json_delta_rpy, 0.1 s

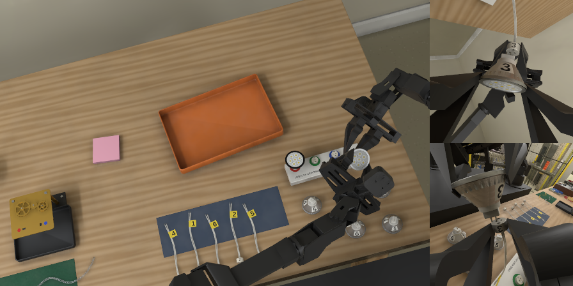R 403 -119 177, -58 75 -32, 57 65 51, 16. L 364 -126 220, 75 -55 -38, 65 52 55, 48. Camera -103 160 1427, 44 1 -90, -23 -97 -13

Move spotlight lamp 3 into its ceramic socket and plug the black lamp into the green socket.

{"right": {"grip": 0.09}, "left": {"position": {"x": -0.3, "y": 0.5, "z": 0.1}, "rotation": {"roll": 0.0, "pitch": 0.0, "yaw": 0.3}, "grip": 0.58}}
